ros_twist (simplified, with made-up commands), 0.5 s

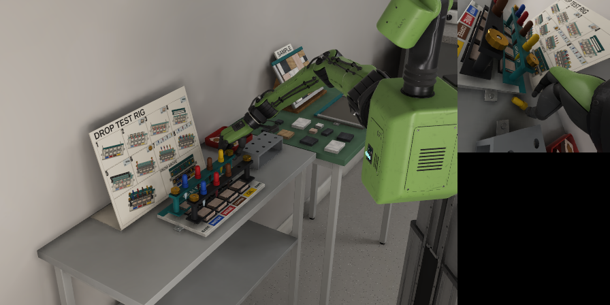R 353 -654 33, 19 -16 -97, 95 26 15, 15, tips 15 25 124, 15 68 125, 6 43 74, -10 40 66. Base. Camera 604 1047 972, -13 -87 -47, -99 15 0

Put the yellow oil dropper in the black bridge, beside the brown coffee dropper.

twist: {linear: {x: 0.002, y: 0.001, z: -0.044}, angular: {x: -0.17, y: -0.05, z: -0.11}}
gripper: {position: 0.015}
thumb: {thumb_x: 0.000, thumb_y: 0.000, thumb_z: 0.000}
index: {index_x: 0.000, index_y: 0.000, index_z: 0.000}
middle: {middle_x: 0.000, middle_y: 0.000, middle_z: 0.000}
ring: {ring_x: 0.000, ring_y: 0.000, ring_z: 0.000}
cmd_vel: {linear: {x: 0.000, y: 0.000}, angular: {z: 0.000}}
